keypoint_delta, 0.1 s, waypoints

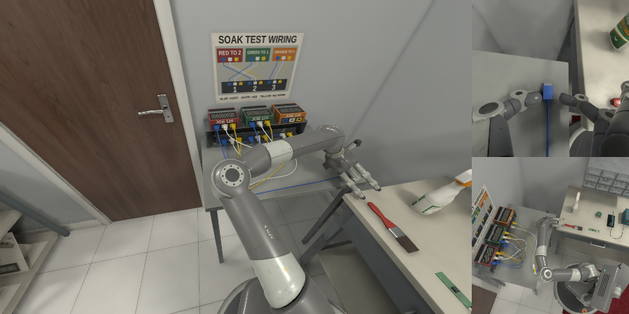R 513 533 484, 64 76 6, 22 -11 -97, 29, tips 0 -27 158, 30 125 156, 0 25 160, -30 122 159. Base. Head 17 41. Camera 559, 1 67 74, 100 -1 0

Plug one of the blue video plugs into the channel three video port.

R505514499501500498500501507t500500500m500500500r500503497 B500500500 E499500
